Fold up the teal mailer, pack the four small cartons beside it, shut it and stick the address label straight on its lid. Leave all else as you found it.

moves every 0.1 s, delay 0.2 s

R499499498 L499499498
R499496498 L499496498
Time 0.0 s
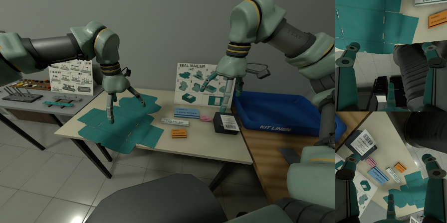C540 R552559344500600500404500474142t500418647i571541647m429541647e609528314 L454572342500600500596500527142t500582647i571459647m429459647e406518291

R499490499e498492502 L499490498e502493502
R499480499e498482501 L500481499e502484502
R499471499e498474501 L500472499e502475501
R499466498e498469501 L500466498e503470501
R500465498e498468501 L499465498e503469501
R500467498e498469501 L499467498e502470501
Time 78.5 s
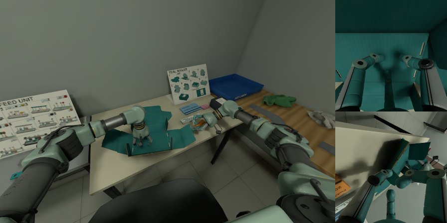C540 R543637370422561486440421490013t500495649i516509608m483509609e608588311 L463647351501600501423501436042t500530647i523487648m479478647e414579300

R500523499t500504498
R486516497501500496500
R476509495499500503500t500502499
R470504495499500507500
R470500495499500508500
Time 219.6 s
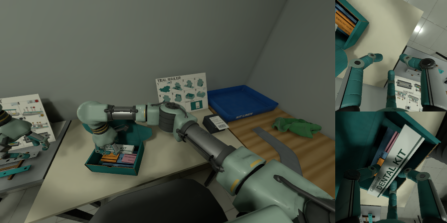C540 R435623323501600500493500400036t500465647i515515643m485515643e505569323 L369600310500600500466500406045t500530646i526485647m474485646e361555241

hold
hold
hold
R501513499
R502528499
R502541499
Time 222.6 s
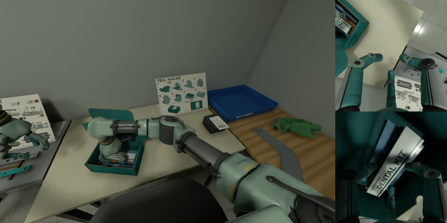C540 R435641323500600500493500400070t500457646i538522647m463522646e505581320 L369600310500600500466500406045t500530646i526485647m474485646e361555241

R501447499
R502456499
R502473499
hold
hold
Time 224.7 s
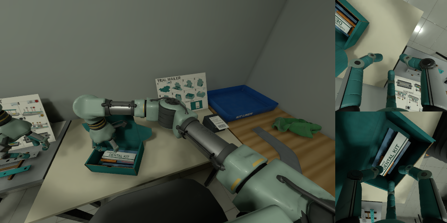C540 R434616323500600500493500400042t500470646i525514646m475514646e504564323 L369600310500600500466500406045t500530646i526485647m474485646e359555240

B487536480
B484543477
B482549473
B480553471
B479557469
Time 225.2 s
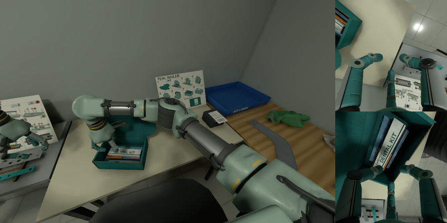C540 R434616323500600500493500400044t500470646i526515647m474515647e503564322 L369600309500600500466500406045t500530646i526485647m474485646e358556240

B479559468
B479560467
B478560467
B479559468
B480556470
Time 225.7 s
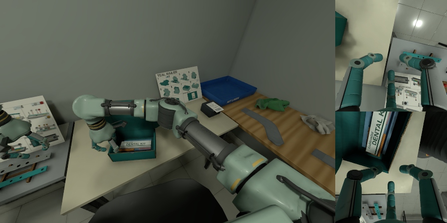C540 R434616323500600500493500400044t500470646i526515647m474515647e503564322 L369600310500600500466500406045t500530646i526485647m474485646e358556241

B481551472
B483545474
B485539478
B488532483
B491525487
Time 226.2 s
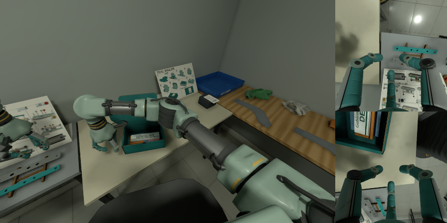C540 R435616324500600500493500400044t500470646i526515647m474515647e505564324 L370600310500600500466500406045t500530646i526485647m474485646e360555242

B494516491
B497508495
hold
hold
hold
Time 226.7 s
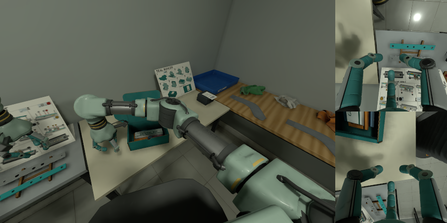C540 R435616324500600500493500400044t500470646i526515647m474515647e506564325 L370600310500600500466500406045t500530646i526485647m474485646e362555243

hold
hold
R516498515501513502500 L511501511501493491500t500507500i506497500m494496500
R533498533501527504500 L524502524501486482500t500514500i512493500m489493500
R548498549501538507500 L534504535502481475500t500512500
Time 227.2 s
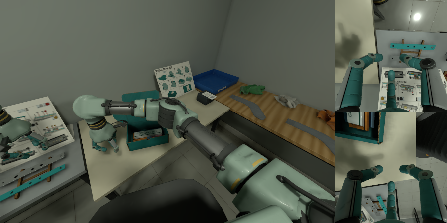C540 R434616323500600500492500400044t500470646i526515647m474515647e506564324 L369600310500600500466500406045t500530646i526485647m473485646e361556242

R552499553501542508500 L538505539502478472500
R551499552502544508500 L537506538503477471500
R549499549502544507500 L536505537503477470500
R548501547502545507500 L536506536503477470500
R547505546502545507500 L536506537503477470500
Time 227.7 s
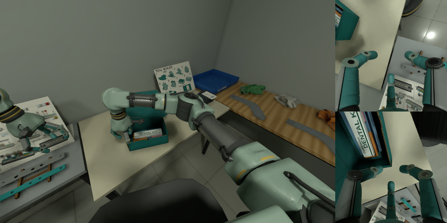C540 R451616342492600504445499417044t500470646i526515647m474515647e528563334 L382602323532594507494510401071t500543647i538478647m463478646e363560250

R544513545502544507500 L538507538503477470500
R539522541502542507500 L538506538503477470500
R528530529501531505500e521525499 L538507538503477470500
R516535516501519503500e509527497 L536507538503477471500
R507537506e501529495 L527508543503478476500
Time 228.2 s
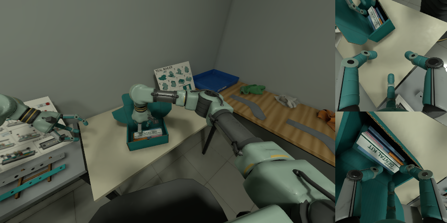C540 R467621360488598513408493462044t500470646i526515647m474515647e544566337 L397605339563574525528509404071t500543647i538478647m463478646e366570254

R503536501 L517509549503479482500
R502531499 L505510557502481489500
R502524499 L497510562501483494500
R501514499 L495511563501486498500
L497510561501488500500
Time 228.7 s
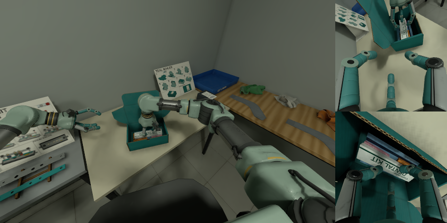C540 R470635363488598514404492473044t500470646i526515647m474515647e545576336 L405608359570554547555500417071t500543647i538478647m463478646e373579263

L505509554
L515508545500495501500
L525506531
R501501499t500499501 L531504517
L525501506
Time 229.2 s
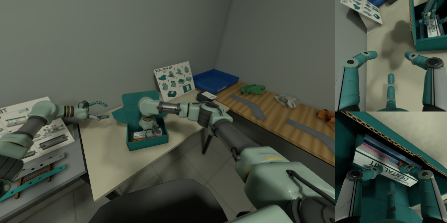C540 R469637363488598515404492473043t500471646i526515647m474515647e545577335 L405613382565552555565499424071t500543647i538478647m463478646e388578282

Rt500498501 L516499501
hold
hold
Rt500498501
hold
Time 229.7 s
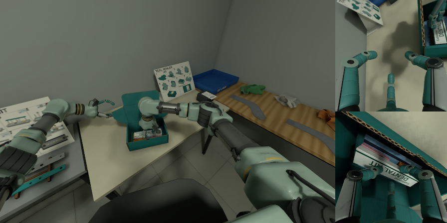C540 R469637363488598515404492473043t500470646i526515647m474515647e545576335 L412614385564553556566500425071t500543647i538478647m463478646e389579283

L502498497
L504498489
Rt500497501 L507499479
L511500471500502500500
L515501469500504500500e481506477
L520502472500506500500
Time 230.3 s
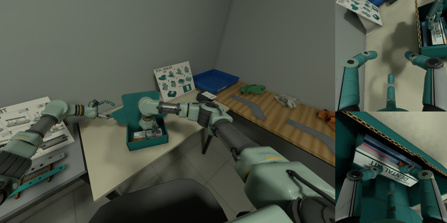C540 R469637363488598515404492473043t500470646i526515647m474515647e545576335 L413614380564553556566500425071t500543646i538478647m463478646e384581277

L525503476500508500500t500501500
L530503482500508500500t500502500
L533504488500508500500
L534505494500508500500t500503500
L534505500500508500500
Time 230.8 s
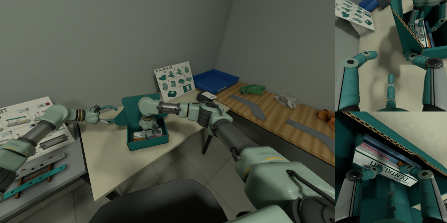C540 R470637363488598515404492473044t500470646i526515647m474515647e545577335 L423615372569553549558500419071t500543646i538478647m463478646e381583272

L535505504500508500500t500503501
L535504508500507500500t500504501
L534503513500505500500
L531501518
Rt500498502 L526500523
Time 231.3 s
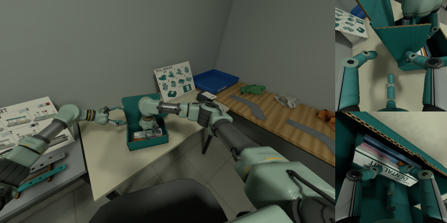C540 R470637363488598515404492473044t500470646i526515647m474515647e545577335 L435618373574553542550500413071t500544647i538478647m463478646e387585278

L521499527
L514499530
Rt500497501 L509498531
L505498523t500499500
L503498511t500498500
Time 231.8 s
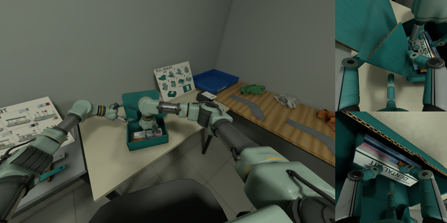C540 R469637364488598515404492473043t500470647i526515647m474515647e544576335 L442618384574553541548500412073t500546647i538478647m463478646e398583289

L499498490t500497500
L494498471
L485498460t500497500e458509464
Rt500496500 L477498457500499500500t500497500e457506461
L470497459500497500500t500497500e460503462
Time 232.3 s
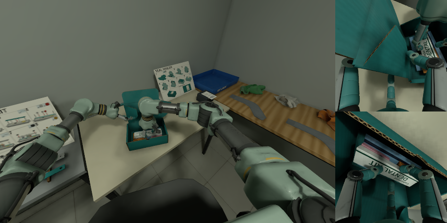C540 R469637363488598515404492473043t500470647i526515647m474515647e544576335 L441618380574553542549500413072t500545647i538478647m463478646e394584285

L468496461500496500500e463501460
L470495459500496500500t500500499
L474495459500496500500t500501500
L483496468
Lt500501500
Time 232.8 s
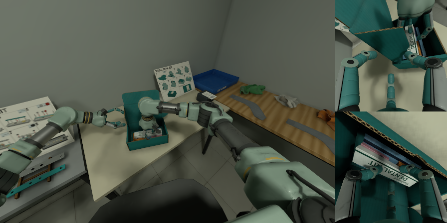C540 R469637363488598515404492473044t500469646i526515647m474515647e545576335 L429617365572553545553500415071t500543646i538478647m463478646e378584268

hold
Rt500498502
hold
hold
hold
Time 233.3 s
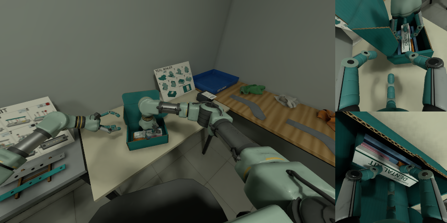C540 R469637364488598515404492473044t500470646i526515647m474515647e545577335 L427616360571553546554500416071t500544647i538478647m463478646e375584263

hold
L501499499
L500499499
hold
hold
Rt500498500
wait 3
R501492498t500488501i507504500m492505500 Lt500492500i492504500m507504500
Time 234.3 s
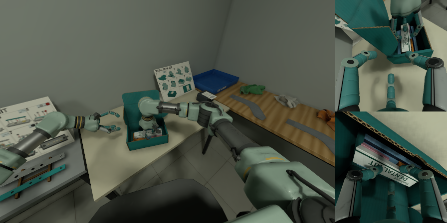C540 R469637364488598515404492473044t500470646i526515647m474515647e545576335 L426616360571553546554500416071t500544647i538478647m463478646e375584263

R502480498t500481500i512507500m488507500 Lt500488500i489506500m510506500
R505462497499501501500t500480500 Lt500488500i489506500m510506500
R511448495498503502500t500494500 L502498499t500495499i494504498m506504499
R527450488495508504500t500503500 Lt500485495i481512492m519511493
R544461481492513507500 L503498497501502501500t500497499i495503499m504502499
R558472477489517509500 L510498489504510508500t500488497i485508495m514508495
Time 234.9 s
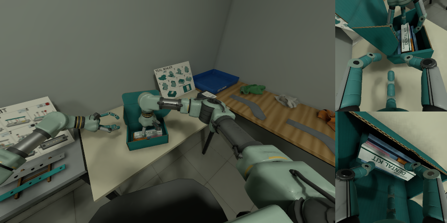C540 R471627362487598514404491475073t500452647i537522647m463521647e549568337 L426617360571553546554500416046t500531646i526484646m473484646e375584263

R564479477486521511500 L519496479507519515500t500506503i508495504m492495504
R566482484483526513500 L525495471510526521500
R565484493480531516500 L527495467511530523500
R562486503478534518500 L528495466512532524500
R559488511477536519500 L529495466512532524500
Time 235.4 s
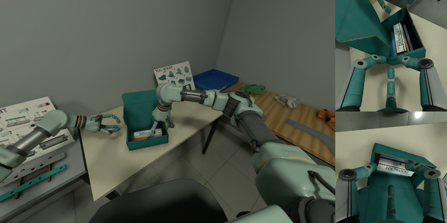C540 R492616355476597503403476503071t500456647i538522647m462522647e578564334 L431616354570561536536514408039t500528646i523486646m476486646e374581263

R557489515477537519500 L530495469512532524500
R555490517477537519500 L530496474512532524500
R551490521477537519500 L531497483511532525500
R544492527477537519500 L531497493511532525500
R530494540478537519500 L533498503511532525500
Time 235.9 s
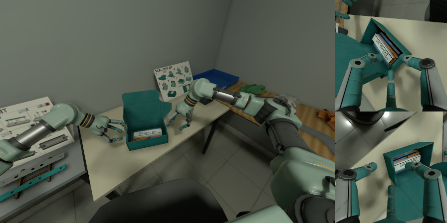C540 R514612360451587492426463557071t500456647i538522647m462522647e603567323 L442615342559578519487533406044t500530647i525485647m474485647e376576269

R517497552478536519500 L533499511512532525500
R505500561479534518500 L534499516512532524500
R498501566480534517500 L534500518512532524500
R495502567480533517500 L533502520512532524500
R493502567481533516500 L532505522512532524500
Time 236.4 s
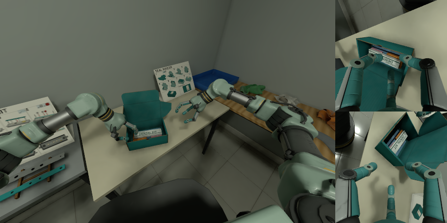C540 R522610376429571497468472590071t500456647i538522647m462522647e605570320 L453616344539591511442534426044t500530647i526485647m474485647e385571283

R489502564483530515500 L527514529512530523500
R483504559486525512500 L521524535511528522500
R474505547491517508500 L512534535509522518500
R467506534e437507521 L506539530506516513500
R463505515e453510513 L502539519504509507500
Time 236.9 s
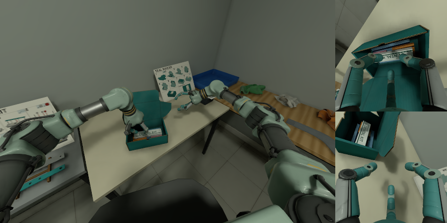C540 R518611405417554514514497599071t500456647i538522647m462522647e585575329 L465621356511598516407516466044t500530647i526485647m474485647e408569299

R464503500500502500500 L500536509
R474501493500501500500 L500529502
R485499492 L500521499
R494498495 L500513498
hold
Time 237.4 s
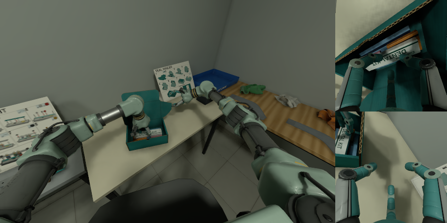C540 R507613410417553517520500598071t500456647i538522647m462522647e576578332 L466635362504598518403509476044t500530647i526485647m474485647e415577300

L499503498500500500500t500501500
hold
hold
Lt500502501
hold
Rt500501500 Lt500503502
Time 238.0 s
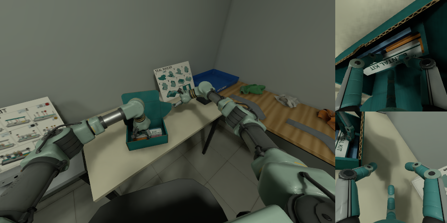C540 R505613410417553517520500598071t500457647i538522647m462522647e575579332 L465637363503598519403508477043t500529646i526485647m474485647e415578300

R498498498
Lt500504502
hold
Rt500499500 L500502499
Lt500504502
hold
Lt500505501
hold
R500498493
R502498483
R503499473500499500500
R502500467500497500500
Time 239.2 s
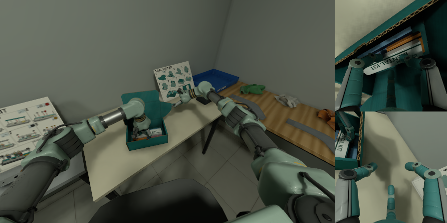C540 R505613409417553517520500598071t500457647i538522647m462522647e578579331 L466637363504598519403508477044t500530646i526485647m474485647e415578300

R498501466500495500500
R492502466500493500500
R486504469500492500500
R480504472500492500500
R475505477500492500500t500498500 Lt500503502
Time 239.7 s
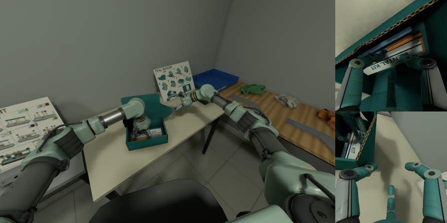C540 R505614399416553514516500599070t500457647i538522647m462522647e586581327 L466637363503598519403508477045t500531646i526485647m474485647e415578300

R471505481500492500500
R468505485500492500500t500497500
R465505489500492500500t500496500
R464505493500494500500
R464502498
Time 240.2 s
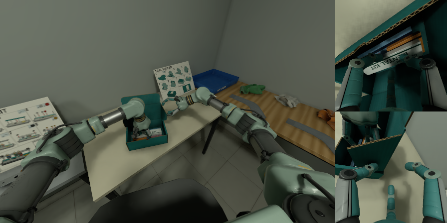C540 R495616389415553503504500600070t500458646i538522647m462522647e582584328 L465637363503598519403508477044t500530647i526485647m474485647e415578300

R466500504t500497501
R468499511
R471499517t500499501
R475499522t500501500
R481498521t500502500
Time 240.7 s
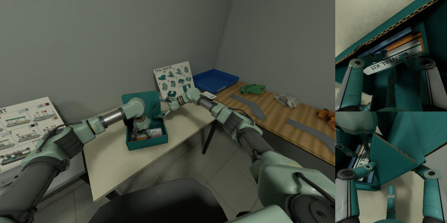C540 R483617390415552499499500600073t500454647i538522647m462522647e569584332 L466637363503598519403508477044t500530647i526485647m474485647e415578300

R488499514 Lt500504501
R499499500t500503500
R512499483
R525499473t500504500e547507490 Lt500504501
R537498472
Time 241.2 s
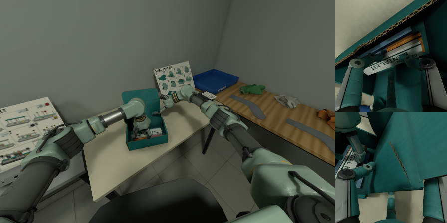C540 R478617396415552499499500600073t500454647i538522647m462522647e560582334 L466637363503598519403508477044t500530647i526485647m474485647e416578300

R544497476500502500500
R547496480500503500500
R547495480500504500500
R545495477500504500500t500499500
R536496477500503500500 Lt500503501
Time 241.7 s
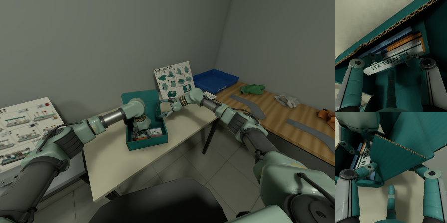C540 R493617387415553502502500600070t500458647i538522647m462522647e585584327 L466637363503598519403508477045t500531647i526485647m474485647e415578300

R522497483
hold
Lt500502501
hold
hold
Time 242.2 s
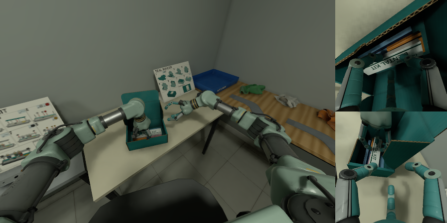C540 R504616381415553505506500600071t500457647i538522647m462522647e596584322 L465637363503598519403508477045t500531647i526485647m474485647e415578300

hold
hold
R500499499
R500499500
hold
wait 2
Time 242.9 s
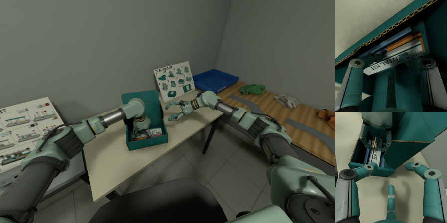C540 R504616381415553505505500600071t500457647i538522647m462522647e596584321 L465637363503598519403508477044t500530647i526485647m474485647e415578300

R504485483502500495500t500505500i496498500m504497500 L499490496t500512501i508496500m493496500
R509472467505500490500 L499477493t500519500i512493500m488494500
R513460454508500487500t500505500i496498500m504497500 L497460483t500520500
R513455448509500485500t500503499i497498499m503499499 L497448469t500506499
R506451450510500483500t500507498i491495498m509495498 L498451453t500498500
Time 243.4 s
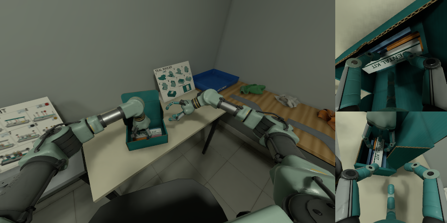C540 R507610374419559507505496600063t500461647i535520647m466519647e603578318 L466633361504598519403508477069t500547647i535480647m465480647e413575299

R496449455511500481500t500501500i499499500m501500500 L499461441t500495500
R480448467513499479500t500499501 L493472435498496497500t500496500
R466449479513499477500 L482479436496490494500t500498500
R455449489514500477500 L463486446494481488500
R449450495514500477500t500499500 L445491458491473484500e439503452
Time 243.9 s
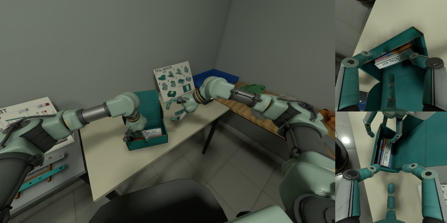C540 R504592359436575517501479598058t500463647i532518646m468518646e605561322 L464618341506598519404511473071t500544647i537478647m462479647e399564295

R446452498514500477500 L434495470489468480500e436508442
R445455501514500477500 L431497478489465478500e441513437
R443461507513500478500 L436500490489463478500
R442467514513500479500 L441503501489463478500
R441477522512500481500 L446506511489462478500
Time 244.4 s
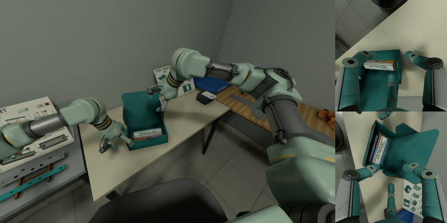C540 R485574359462587532491462592059t500462647i533519646m468519647e577537334 L442615329524596513428527436071t500544647i537478647m462479647e377566273

R442485529511500483500 L449508517489462477500
R442490533510500484500 L450509520489462477500
R446493532510500485500 L452510523490463478500
R461495523 L458515533491468481500
R479497512505500494500 L467521545493474485500
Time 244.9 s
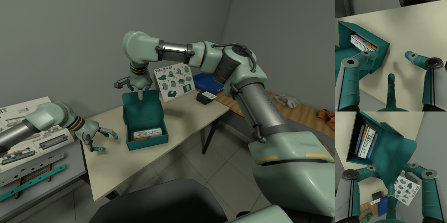C540 R462568371483588545481453586059t500462647i533519646m468519647e542526333 L422619335546587517479529407071t500544647i537478647m462479647e369570259

L478527556495481489500
L487529562497486493500
L494530561498490495500
L497529558498492496500
L507527549499494497500
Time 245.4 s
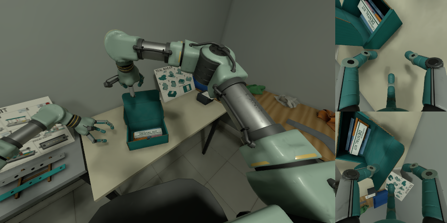C540 R457567374488587548478450584059t500462647i533519646m468519647e533525331 L413627353554581524509523403071t500543647i537478647m462479647e375576267

L519525539
L531521529500498500500
L539519521
L539515514
L536512507
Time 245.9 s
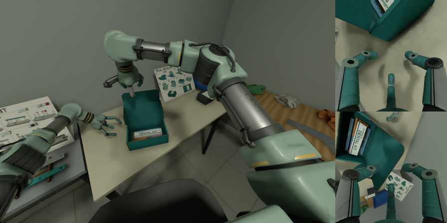C540 R457568374488587548478450584059t500462647i533519646m468519647e533525331 L418639372556579526516520403071t500543647i537478647m462479647e395581287

L529507501
L523503495
L515500493
hold
hold
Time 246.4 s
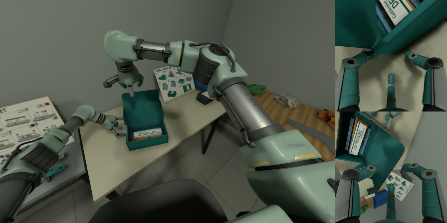C540 R457568374488587548478450584059t500462647i533519646m468519647e533525331 L429643373555579526516521403071t500543647i537478647m462479647e398584288

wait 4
L502498498
R503498499
L502497498
hold
hold
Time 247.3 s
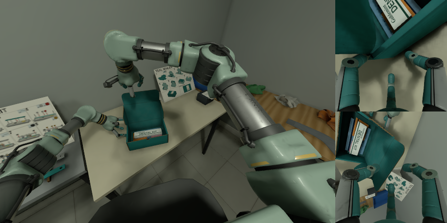C540 R457568374488587548478450584059t500462647i533519646m468519647e533525331 L430643373555579526516521403071t500543647i537478647m462479647e397585287

hold
R497503517
R493509531501499501500
R493522531502500501500
R497531518504500501500
R501534504507500502500
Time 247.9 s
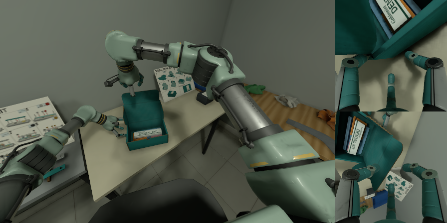C540 R456569380487587548478450584059t500462647i533519646m468519647e530529332 L430642373555579526516521404071t500543647i537478647m462479647e397584287

R503531496509500503500
R503521494508500502500 L502498497
hold
hold
hold
